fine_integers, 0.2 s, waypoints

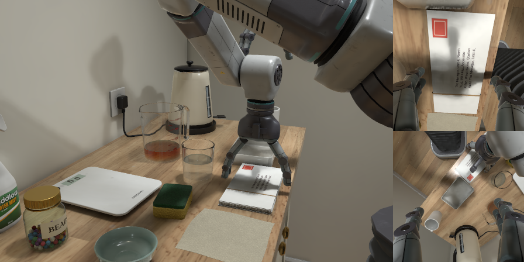R 555 108 292, 0 0 -100, 0 100 0, 126, tips 0 -75 146, 12 74 147, -12 74 147. L 421 210 35, 0 0 -100, -71 -71 0, 125, tips 0 71 146, 12 -71 147, -12 -71 147. Camera -216 663 381, 86 -41 -30, -42 -91 1
55531,10797,29176,13,-31393,26,12610,0,-7487,14559,1151,7361,14675,-1152,7361,14675,42090,21037,3521,-29022,11978,2,12515,0,7142,14620,1152,-7083,14724,-1151,-7083,14724

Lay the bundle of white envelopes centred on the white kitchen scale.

55516,10785,29186,11,-31402,10,12610,0,-7487,14560,1152,7360,14675,-1151,7360,14675,42076,21058,2986,-29029,11980,-4,12610,0,7320,14601,1151,-7105,14609,-1152,-7105,14608
